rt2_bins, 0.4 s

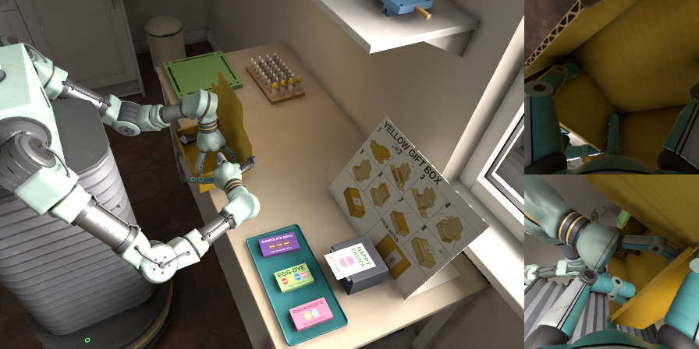R 509 -84 114, 4 100 -6, 0 -6 -100, 142, tips 0 25 111, 103 59 121, -99 57 125. L 510 -61 25, -1 -26 -97, 3 97 -26, 139, tips 0 111 126, 55 -27 147, -54 -26 147. Base. Camera 223 -961 1036, 31 60 -74, 90 -44 2

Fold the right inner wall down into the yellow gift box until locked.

0 128 130 130 128 128 128 0 128 128 128 127 129 128 130 128 129 128 122 134 116 129 129 0 128 127 129 128 132 127 126 130 126 128 128 128
